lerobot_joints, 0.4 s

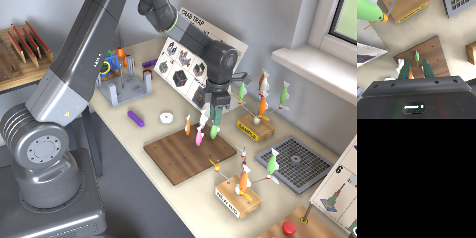R joints -19 49 82 0 49 27, 583 106 870, 0 -1 -100, -15 -99 1, 32. Torso joints 468. Base. Camera 168 -626 1548, 28 72 -64, 93 -36 1
{"j1.pos": -18.6, "j2.pos": 48.7, "j3.pos": 82.5, "j4.pos": -0.4, "j5.pos": 49.0, "j6.pos": 27.4, "grip.pos": 29, "t1.pos": 467.7, "forward.pos": 0.0, "left.pos": 0.0, "turn_left.pos": 0.0}

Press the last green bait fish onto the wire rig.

{"j1.pos": -18.5, "j2.pos": 52.8, "j3.pos": 83.2, "j4.pos": -0.4, "j5.pos": 44.0, "j6.pos": 27.4, "grip.pos": 29, "t1.pos": 467.8, "forward.pos": 0.0, "left.pos": -0.1, "turn_left.pos": 0.0}
